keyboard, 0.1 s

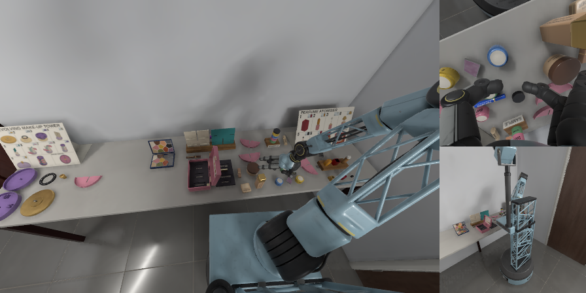R 374 826 472, -16 98 13, -94 -19 29, 35, tips 0 -30 158, 30 125 157, 0 28 160, -30 125 157. Base. Camera 1705, 0 78 63, 100 0 0

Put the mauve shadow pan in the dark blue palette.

> d20 f11 s7 e5 x1
